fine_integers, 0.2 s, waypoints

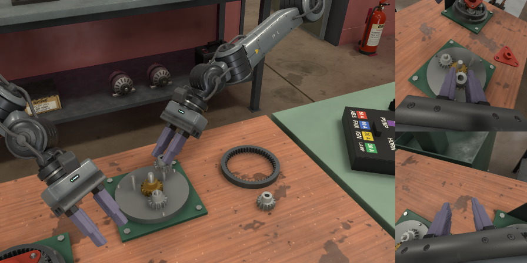R 497 -267 129, 62 41 -67, 55 -84 0, 42. L 314 -106 102, 33 -69 -64, -90 -44 0, 22. Base. Camera 944 -291 658, -74 32 -60, 40 92 0
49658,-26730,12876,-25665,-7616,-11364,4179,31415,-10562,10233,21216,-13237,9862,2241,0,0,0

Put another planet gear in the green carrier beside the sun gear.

49668,-26745,12887,-25662,-7616,-11371,4179,31413,-10550,9095,21223,-13227,9866,1766,-3,6,0
